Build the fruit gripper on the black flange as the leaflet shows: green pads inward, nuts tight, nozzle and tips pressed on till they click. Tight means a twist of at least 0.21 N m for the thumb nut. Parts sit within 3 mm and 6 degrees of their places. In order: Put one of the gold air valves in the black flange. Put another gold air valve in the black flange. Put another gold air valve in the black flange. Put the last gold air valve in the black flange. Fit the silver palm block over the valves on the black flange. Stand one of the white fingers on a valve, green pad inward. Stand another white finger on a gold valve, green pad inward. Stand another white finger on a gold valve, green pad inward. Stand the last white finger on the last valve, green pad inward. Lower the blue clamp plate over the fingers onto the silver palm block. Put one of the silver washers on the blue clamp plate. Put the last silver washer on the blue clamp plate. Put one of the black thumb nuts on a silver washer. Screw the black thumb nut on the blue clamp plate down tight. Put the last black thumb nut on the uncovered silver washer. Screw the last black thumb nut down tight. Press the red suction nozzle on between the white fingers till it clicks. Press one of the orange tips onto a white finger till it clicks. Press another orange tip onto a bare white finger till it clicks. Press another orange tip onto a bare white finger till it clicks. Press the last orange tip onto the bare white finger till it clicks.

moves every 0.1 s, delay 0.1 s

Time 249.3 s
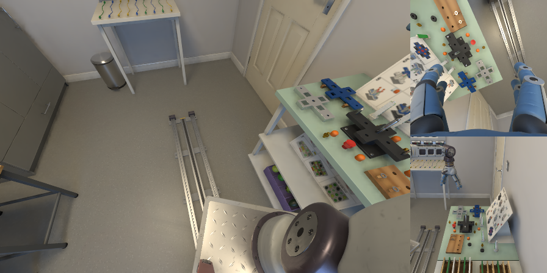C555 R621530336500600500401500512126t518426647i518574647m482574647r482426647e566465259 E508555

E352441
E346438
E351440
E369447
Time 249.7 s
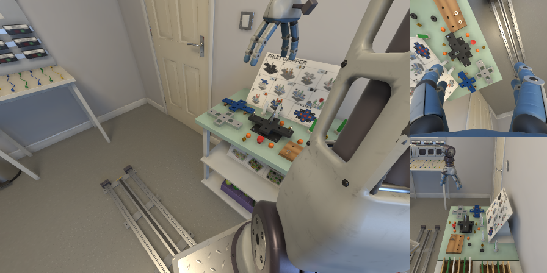C540 R529536383500600500415500447126t518426647i518574647m482574647r482426647e534471288 E469540

E397459
E433473
hold
hold
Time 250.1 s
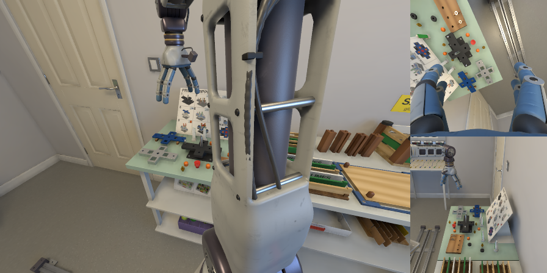C532 R475539381500600500438500422126t518426647i518574647m482574647r482426647e512474294 E449532

hold
hold
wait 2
R499499499t500501500
R498501498t500504500i500496500m500496500r500504500
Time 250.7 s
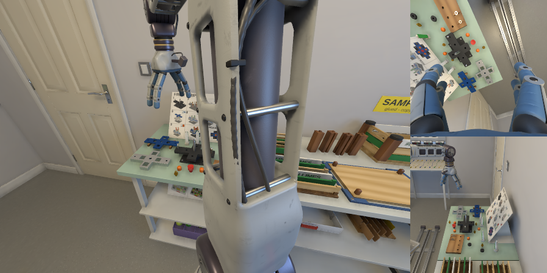C531 R470539380500600500440500420126t518426647i518574647m482574647r482426647e510475294 E448531

R496515496t500507500i500493500m500493500r500507500
R494533494t500510500i500490500m500490500r500510500
R492547492500501500500t500510500i500490500m500490500r500510500
R491552492t500509500i500489500m500489500r500511500
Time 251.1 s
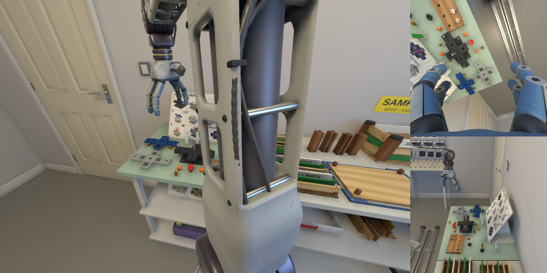C531 R468550378500600500440500420110t518437647i518563647m482563647r482437647e509475293 E448531

R490552491500501500500t500506500i500489500m500489500r500511500
R491548492t500505500i500489500m500489500r500511500
R493540493t500505500i500489500m500489500r500511500
R496531495t500506500i500489500m500489500r500511500
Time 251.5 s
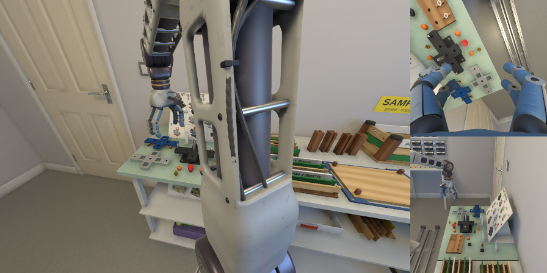C531 R465568375500600500439500420092t518444647i518552647m482552647r482448647e507475295 E448531

R498521497t500507500i500489500m500489500r500511500
R499514500t500508500i500489500m500489500r500511500
Rt500509500i500489500m500489500r500511500
R500502500t500509500i500488500m500488500r500512500
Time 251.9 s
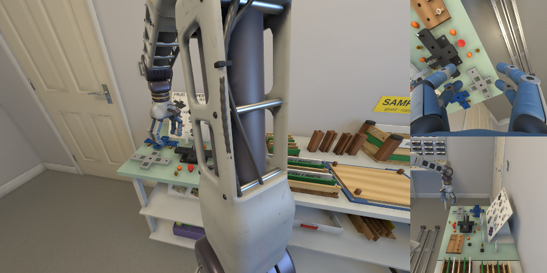C531 R464577374500600500439500420070t518453647i518539647m482539647r482461647e506476297 E448531

Rt500509500i500488500m500488500r500512500
Rt500509500i500488500m500488500r500512500
Rt500510500i500488500m500488500r500512500
Rt500510500i500492500m500492500r500508500
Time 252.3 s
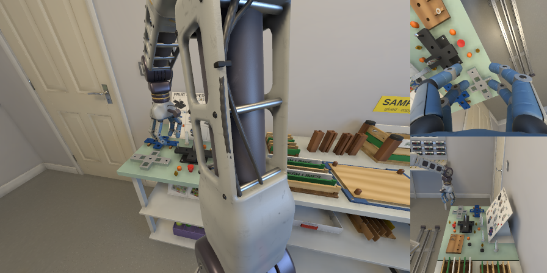C531 R464577374500600500439500421045t518464647i518525647m482525647r482475647e506476298 E448531

Rt500511499i500494499m500494499r500506499
Rt500511499i500495499m500495499r500505499
Rt500511500
Rt500505498i500490497m500490497r500510497
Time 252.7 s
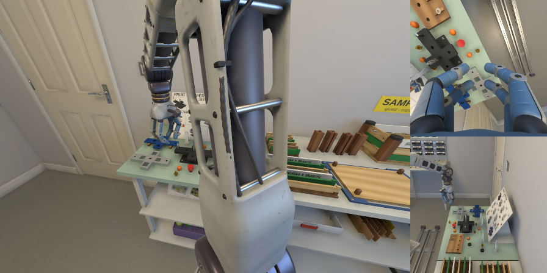C531 R464577374500600500439500421022t518479646i518517646m482517646r482483646e506476298 E448531

Rt500499500i500500501m500500501r500500501
Rt500492501i500508501m500501501r500499501
Rt500476501i500513502
Rt500473501i500517503
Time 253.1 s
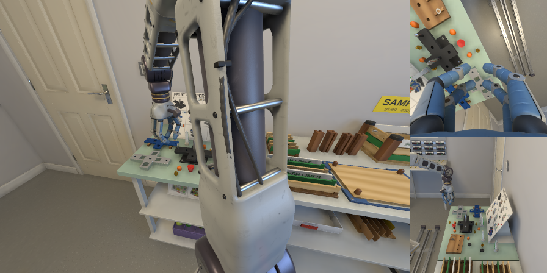C531 R464577374500600500439500421026t518476647i518518647m482515647r482485647e506476298 E448531

Rt500473500i500517503
Rt500481500i500517502
Rt500488500i500517501
Rt500494499i500515499
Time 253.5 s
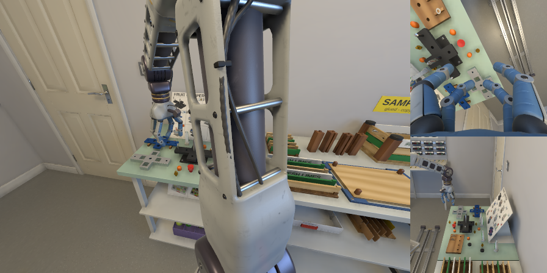C531 R464577374500600500439500421081t518443647i518540650m482516647r482484647e506476298 E448531

Ri500514498
Ri500512498
Ri500511498
Ri500507498
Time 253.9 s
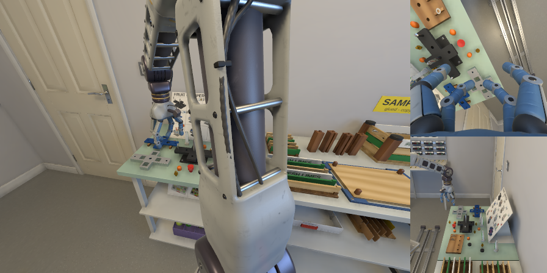C531 R464577374500600500439500421097t518441646i518554648m482516647r482484647e506476298 E448531

hold
hold
R501495501500503500500
R501491503500507500500
R503494508500515500500
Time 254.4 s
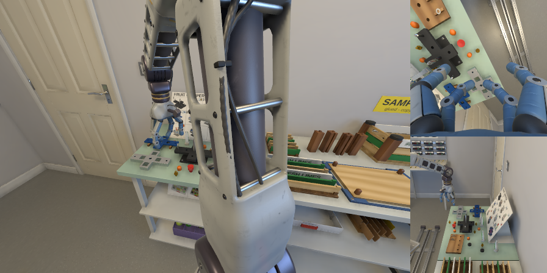C531 R464575374500600500437500422102t518441646i518559647m482516647r482484647e506476297 E448531

R504502512500523500500
R505507515500530500500
R506509516500533500500
R506509518500535500500
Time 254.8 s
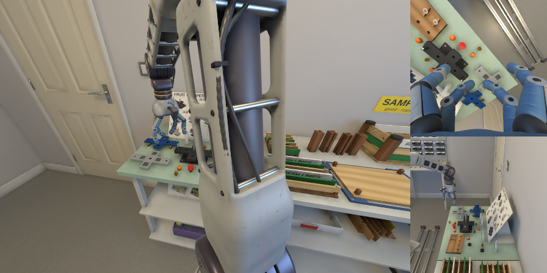C531 R465576378500600500418500443102t518441646i518559647m482516647r482484647e505477300 E448531

R506508518500535500500
R506508517500534500500
R507509517500534500500
R506509517501534500500
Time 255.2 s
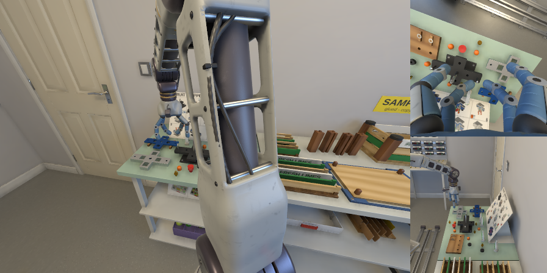C531 R468580386500600500400500495102t518441646i518559647m482516647r482484647e504479308 E448531

R506508517501535500500
R506508517500535500500
R506508517500534500500
R506509517500534500500
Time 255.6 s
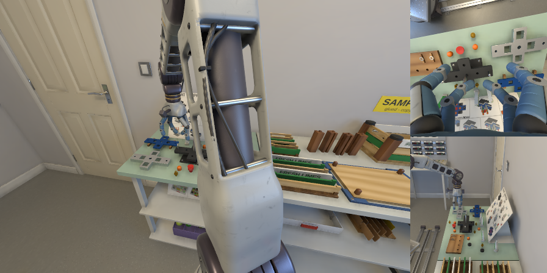C531 R470583393500600500407500538102t518441646i518559647m482516647r482484647e503481312 E448531

R506508517501534500500
R506509518500535500500
R506508517500535500500
R507509517500534500500
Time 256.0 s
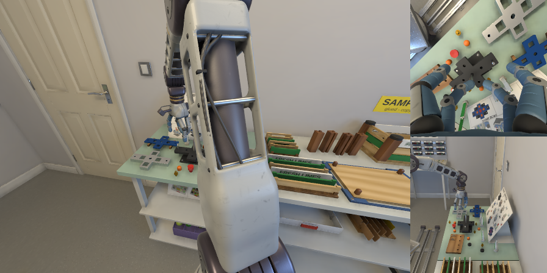C531 R473587401500600500441500581102t518441646i518559647m482516647r482484647e502485321 E448531

R507508517501534500500
R506508517500534500500
R506508517500535500500
R506509517500535500500
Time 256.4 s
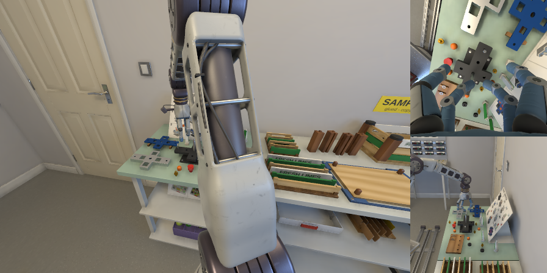C531 R475590407500600500480500598102t518441646i518559647m482516647r482484647e502487325 E448531

R506509517501534500500
R506508517501534500500
R506508517500534500500
R506508518500535500500
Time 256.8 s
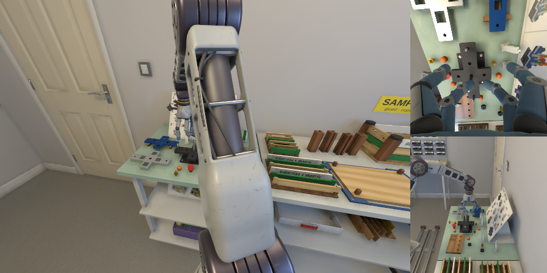C531 R478593414500600501529500596102t518441646i518559647m482516647r482484647e502490331 E448531

R506509517500535500500
R506508517500534500500
R506508517501534500500
R506508517501534500500
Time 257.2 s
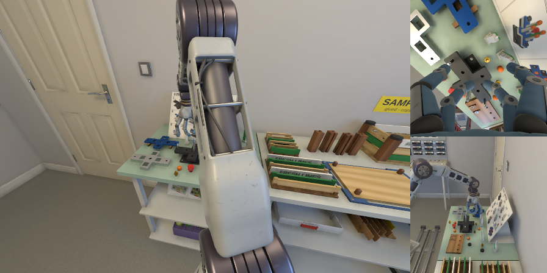C531 R480597421500600500571500571102t518441646i518559647m482516647r482484647e502495337 E448531

R506510517500534500500
R506518516500531500500
R505526513500527500500
R503533509501517500500
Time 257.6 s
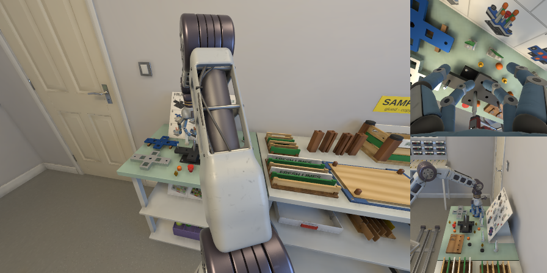C531 R483603429500600500597500526102t518441646i518559647m482516647r482484647e502501345 E448531

R501534504500508500500
R500527501
R500517500
hold
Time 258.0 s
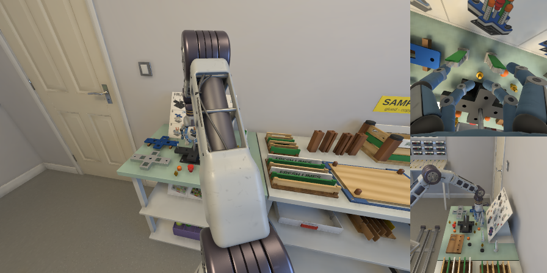C531 R483614430500600500599500515102t518441646i518559647m482516647r482484647e502505349 E448531

R500502500
hold
hold
hold
R502503499t500497500
